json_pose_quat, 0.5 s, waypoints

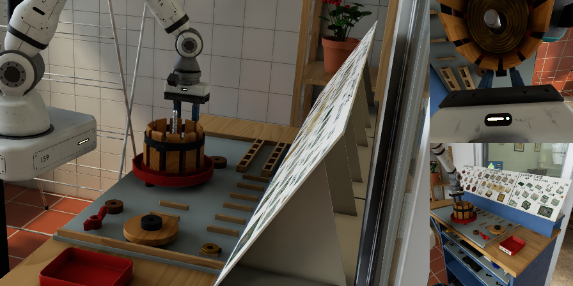R 435 211 132, 1 0 -100, -99 -15 -1, 36. Base. Camera 1110 -1098 604, -39 86 -33, 90 43 6
{"arm": {"position": [0.435, 0.211, 0.132], "rotation": [0.003, -0.758, 0.653, -0.002], "gripper": 0.036}, "base": [0.000, 0.000, 0.000]}

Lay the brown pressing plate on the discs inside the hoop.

{"arm": {"position": [0.440, 0.198, 0.207], "gripper": 0.062}}
